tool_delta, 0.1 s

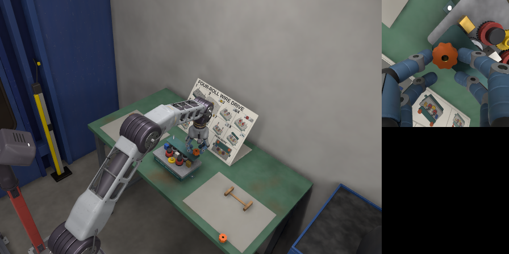R 116 1036 1050, 0 100 1, -100 0 -4, 30, tips 18 -23 147, 18 23 147, -18 20 147, -18 -20 147. Base. Camera 1156, 6 65 76, 100 -9 0

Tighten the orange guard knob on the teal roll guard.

R500500500500500503481t500526488i500464481m500467483r500533483 B500500500
